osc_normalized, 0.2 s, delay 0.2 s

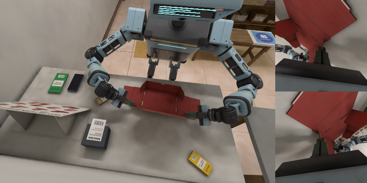R 513 -170 44, -7 77 -64, -88 25 40, 2. L 511 169 43, -8 -76 -65, 88 25 -40, 2. Base. Camera 859 -67 770, -52 -10 -85, -22 98 1

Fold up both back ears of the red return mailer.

[-0.013, -0.002, 0.002, -0.029, -0.479, 0.282, 1.00, -0.016, 0.001, 0.004, 0.019, -0.488, -0.269, 1.00, 0.000, 0.000, 0.000]
